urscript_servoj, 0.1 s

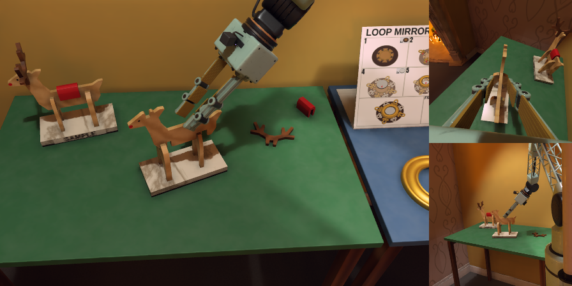R joints 53 46 102 -107 -45 45, 720 -545 200, 66 25 -71, 36 -93 0, 42. Torso joints 153. Camera 713 158 856, -5 -68 -73, -100 7 1
servoj([0.9324, 0.8071, 1.7844, -1.8688, -0.7889, 0.7903])
rq_move(194)
set_torso([0.153])

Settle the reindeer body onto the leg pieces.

servoj([0.9232, 0.8339, 1.7806, -1.8378, -0.7776, 0.7587])
